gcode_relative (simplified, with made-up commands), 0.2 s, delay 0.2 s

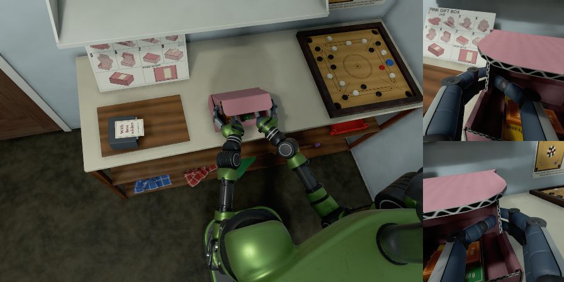R 614 -100 880, 98 -19 -7, -20 -98 -2, 0, tips 0 -2 140, 12 12 144, -12 12 145. L 616 94 881, 98 18 -8, 18 -98 2, 0, tips 0 2 141, 12 -12 144, -12 -11 145. Base. Camera 110 354 1900, 34 -17 -93, -24 -97 9

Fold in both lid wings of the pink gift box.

T1 G91 G1 X0.0 Y0.0 Z0.0 A0.0 B0.0 C0.0 S3.7
T1 M100 (thumb) 0.0 -2.9 -0.2
T1 M100 (index) 0.0 3.6 0.1
T1 M100 (middle) 0.0 4.1 0.2
